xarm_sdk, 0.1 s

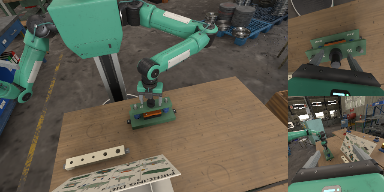R 500 -273 418, 37 91 -16, 93 -38 2, 110. L 505 222 131, 0 0 -100, 39 92 0, 80. Base. Camera 963 132 697, -67 9 -74, 21 97 -8
right.set_servo_cartesian([499.9, -272.7, 418.2, 173.5, -80.6, 74.3])
right.set_gripper_position(850)
left.set_servo_cartesian([505.1, 222.1, 130.5, 180.0, -0.1, 157.2])
left.set_gripper_position(617)
base.move(0.0, 0.0, 0.0)

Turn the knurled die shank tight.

right.set_servo_cartesian([499.9, -273.0, 418.2, 173.2, -80.6, 74.6])
left.set_servo_cartesian([505.2, 221.8, 145.7, 179.9, 0.0, 157.2])
base.move(0.0, -0.1, 0.0)
